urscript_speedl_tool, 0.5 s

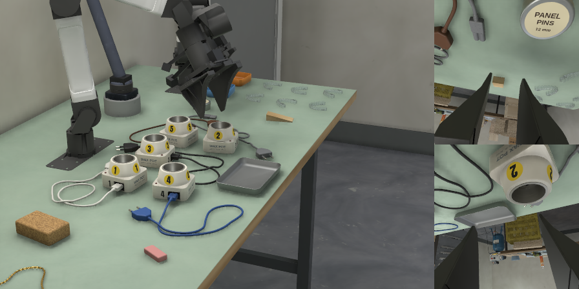R -17 554 1595, 44 81 -40, 61 6 79, 75. L -7 585 1871, 51 84 -19, 32 2 95, 35. Camera 659, 0 37 93, 100 0 0

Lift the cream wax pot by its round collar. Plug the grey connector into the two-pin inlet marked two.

speedl(in_tool([0.052, 0.069, -0.023, 0.05, -0.43, 0.15]), a=5) # right
rq_move(0) # right
speedl(in_tool([0.111, -0.113, -0.022, -0.07, -0.33, -0.05]), a=5) # left
rq_move(135) # left
